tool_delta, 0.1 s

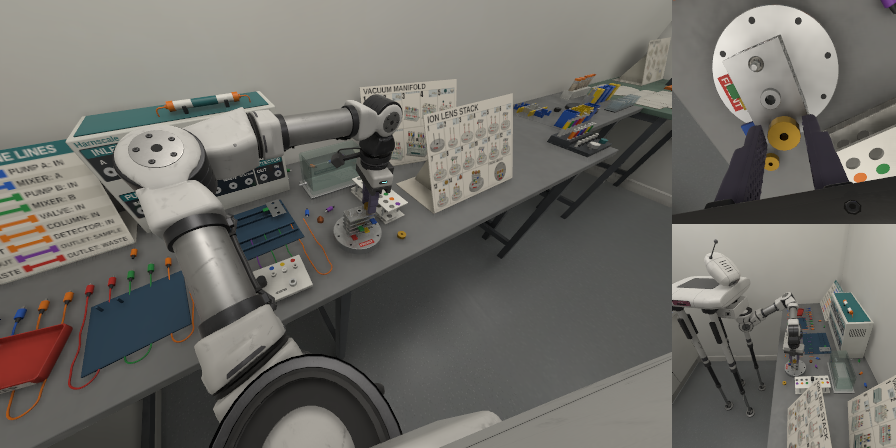R 88 390 454, 1 100 0, -26 1 97, 30. Base. Camera 504, 0 71 70, 100 0 0

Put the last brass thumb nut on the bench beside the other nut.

R500500500500500504508 B500500500
